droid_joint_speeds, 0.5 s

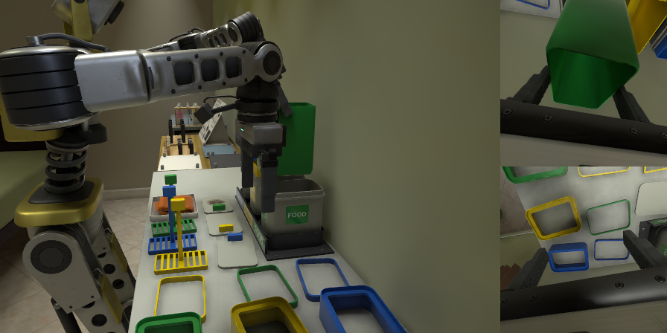R joints 103 87 -97 112 -87 95 -155, 355 -415 252, 0 0 -100, 0 100 0, 110. L joints 105 -6 -87 71 78 -86 68, 510 -118 354, 46 -7 -88, 16 99 1, 86. Torso joints 454. Base. Camera 194 -959 457, 25 93 -27, 96 -26 0

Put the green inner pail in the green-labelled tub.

[0.00, 0.00, 0.00, 0.00, 0.00, 0.00, 0.00, 0.00, -0.08, -0.25, -0.06, -0.36, -0.07, 0.03, 0.07, 0.31, 0.000, 0.000, 0.000, 0.000]
